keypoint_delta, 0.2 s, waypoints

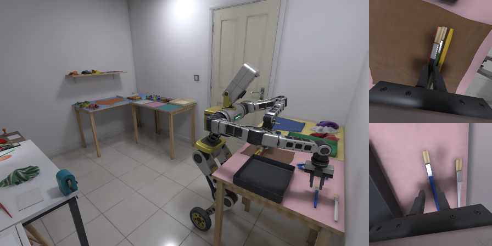R 651 615 743, 7 100 -5, 79 -8 -60, 28. L 578 613 1184, 0 100 0, -76 0 65, 12. Base. Camera 1429, -1 34 94, 100 2 0

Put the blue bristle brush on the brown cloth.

R505520493502500498502500498 L492508498504500497497500502 B500500500
